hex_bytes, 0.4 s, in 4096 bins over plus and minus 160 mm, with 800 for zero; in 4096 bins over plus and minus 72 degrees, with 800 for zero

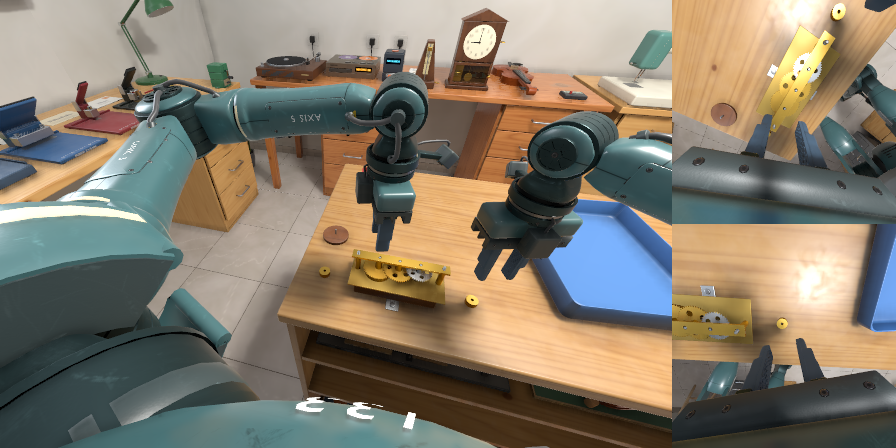R 251 341 271, 0 100 -1, 100 0 4, 34. L 74 318 328, 0 100 0, 4 0 -100, 34. Base. Head 38 42. Camera 446, 0 67 75, 100 0 0

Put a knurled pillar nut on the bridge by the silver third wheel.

8497EEA8C800800800B0B48A71383E80180D658B18800800800800800
